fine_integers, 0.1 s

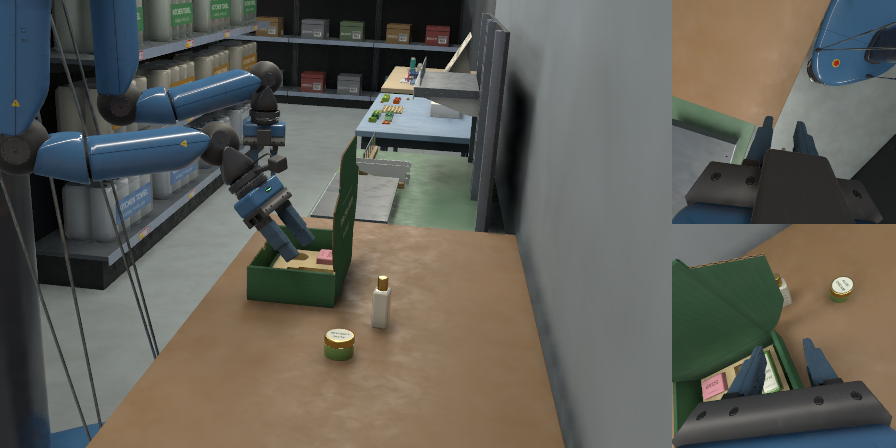R 486 -164 118, 65 -16 -74, -38 -91 -14, 52. L 376 302 119, 0 -2 -100, -100 -8 0, 31. Base. Camera 556 -1426 573, 0 95 -31, 100 2 4
48551,-16447,11828,28514,-6510,11191,5231,37623,30189,11950,22996,-21205,262,3119,0,0,0

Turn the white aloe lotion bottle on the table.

49272,-21156,13142,28029,-10025,10514,5231,37620,30175,11958,22997,-21206,257,3119,-7,4,0
